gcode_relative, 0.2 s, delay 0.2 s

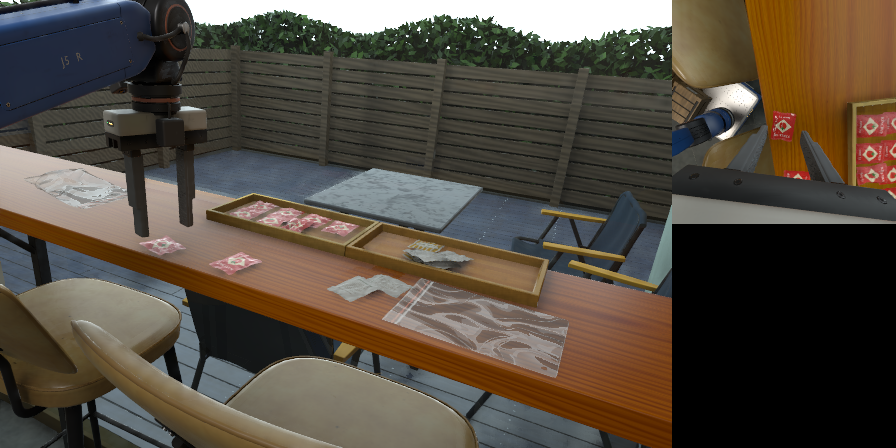R 594 375 41, 0 -1 -100, 88 48 0, 60. Camera 616 -349 304, 31 89 -34, 95 -31 6

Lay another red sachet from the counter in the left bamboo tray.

G91 G1 X-0.3 Y0.6 Z-0.8
